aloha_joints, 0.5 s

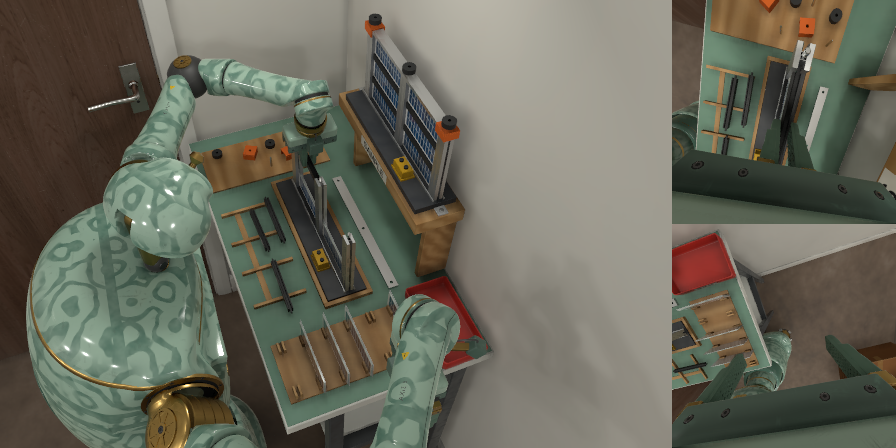R joints 140 54 -112 114 -102 111 -161, 438 -257 268, 1 0 -100, 0 -100 0, 110. L joints 110 67 -91 113 -135 129 91, 450 365 184, -2 15 -99, 100 5 -1, 11. Torso joints 261. Base. Camera 176 -625 1259, 20 58 -79, 95 -32 1
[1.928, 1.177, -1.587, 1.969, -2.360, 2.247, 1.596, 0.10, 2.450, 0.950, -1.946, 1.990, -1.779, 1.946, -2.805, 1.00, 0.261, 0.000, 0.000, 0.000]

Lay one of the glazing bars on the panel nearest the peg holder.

[1.669, 1.185, -1.578, 1.982, -2.383, 1.979, 1.771, 0.07, 2.450, 0.951, -1.946, 1.990, -1.779, 1.946, -2.805, 1.00, 0.261, 0.000, 0.000, 0.000]
